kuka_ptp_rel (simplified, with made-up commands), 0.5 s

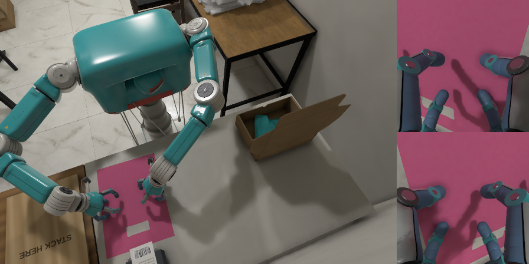R joints 59 69 -57 95 102 -68 -7, 493 -284 23, 5 42 -91, 75 58 31, 59, tips 0 -36 123, 36 0 123, 0 36 123, -36 0 123. L joints 96 7 -90 50 117 -57 4, 506 -136 23, -4 -41 -91, -64 71 -29, 58, tips 0 35 123, 37 0 123, 0 -36 123, -36 0 123. Torso joints 355. Base. Camera 811 -25 944, -46 16 -88, 39 92 -3

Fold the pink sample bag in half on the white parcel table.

R: PTP_REL {A1 -0.25, A2 0.28, A3 0.10, A4 0.15, A5 0.05, A6 0.10, A7 -0.22}
R: GRIP(32.7)
R: SET_thumb({thumb_x 0.0, thumb_y 14.7, thumb_z -0.1})
R: SET_index({index_x -14.4, index_y 0.0, index_z 0.1})
R: SET_middle({middle_x 0.0, middle_y -14.4, middle_z 0.1})
R: SET_ring({ring_x 14.6, ring_y 0.0, ring_z -0.3})
L: PTP_REL {A1 0.07, A2 0.68, A3 -0.13, A4 1.23, A5 -0.21, A6 0.35, A7 0.55}
L: GRIP(32.9)
L: SET_thumb({thumb_x 0.0, thumb_y -14.5, thumb_z -0.1})
L: SET_index({index_x -14.0, index_y 0.0, index_z 0.1})
L: SET_middle({middle_x 0.0, middle_y 15.2, middle_z 0.2})
L: SET_ring({ring_x 14.7, ring_y 0.0, ring_z -0.2})
